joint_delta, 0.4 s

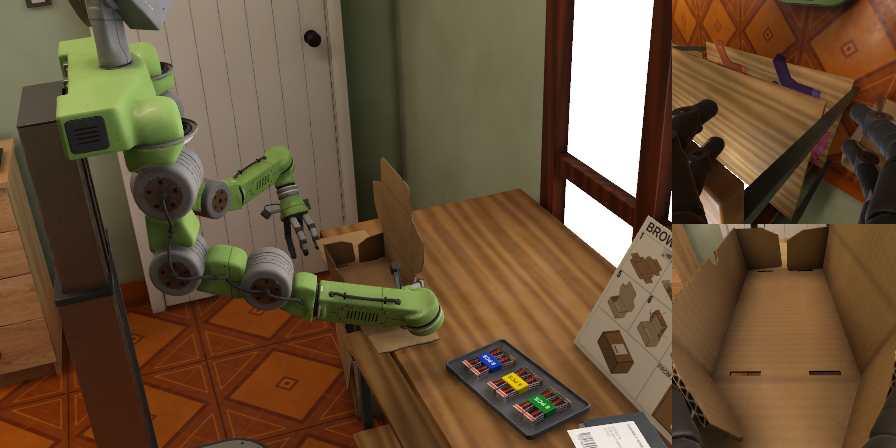R joints 17 -3 64 17 106 -125 25, 507 -98 811, -1 91 -41, 100 1 0, 126, tips 19 -89 137, 18 88 138, -18 84 140, -18 -84 140. L joints 42 -4 47 48 84 -140 -64, 424 346 725, 7 -56 -83, -11 82 -56, 110, tips 18 63 147, 18 -63 146, -18 -63 147, -18 62 147. Torso joints 646. Base. Camera 39 -1624 1842, 21 86 -46, 96 -28 -8

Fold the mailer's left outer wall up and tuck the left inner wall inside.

Rt500501501i500500499m500500500r500500500 L470460539510523496535493t500496501i500507501m500505500r500494500 B500500500
